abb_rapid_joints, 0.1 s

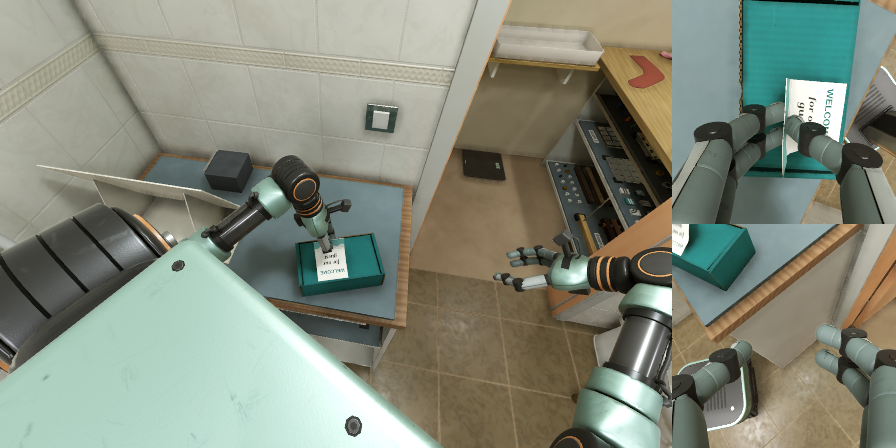R joints 31 -1 72 43 -98 21, 584 -64 184, 3 69 -72, 98 -16 -12, 52, tips 0 -35 145, 12 34 146, -12 34 146. L joints -6 33 119 41 -95 64, 415 306 142, 17 -17 -97, -68 -73 0, 0, tips 0 9 145, 12 -5 146, -12 -4 146. Torso joints 858. Base. Head 38 54. Camera 111 46 770, 46 36 -81, 61 -79 0
T_ROB_R: MoveAbsJ [31.2,-1.5,72.5,43.0,-97.9,21.3], vmax, fine, tool0;
T_ROB_R: g_MoveTo 52.0;
T_ROB_R: Set_thumb [0.0,-35.1,145.5];
T_ROB_R: Set_index [11.5,34.0,146.5];
T_ROB_R: Set_middle [-11.5,34.0,146.2];
T_ROB_L: MoveAbsJ [-6.3,33.3,118.8,41.4,-95.0,64.3], vmax, fine, tool0;
T_ROB_L: g_MoveTo 0.0;
T_ROB_L: Set_thumb [0.0,8.7,144.9];
T_ROB_L: Set_index [11.5,-4.8,146.4];
T_ROB_L: Set_middle [-11.5,-4.5,146.3];
Set_torso [858.4];
Set_base [0.0,0.0,0.0];
Set_head [37.9,54.0];

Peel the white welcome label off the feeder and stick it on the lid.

T_ROB_R: g_MoveTo 52.2;
T_ROB_R: Set_thumb [0.0,-35.6,145.5];
T_ROB_R: Set_index [11.5,34.1,146.4];
T_ROB_R: Set_middle [-11.5,33.5,146.2];
T_ROB_L: MoveAbsJ [-6.5,32.6,116.2,40.5,-93.0,62.3], vmax, fine, tool0;
T_ROB_L: Set_thumb [0.0,0.5,141.3];
T_ROB_L: Set_index [11.5,1.2,143.1];
T_ROB_L: Set_middle [-11.5,0.0,144.5];
Set_base [0.1,-0.1,0.0];
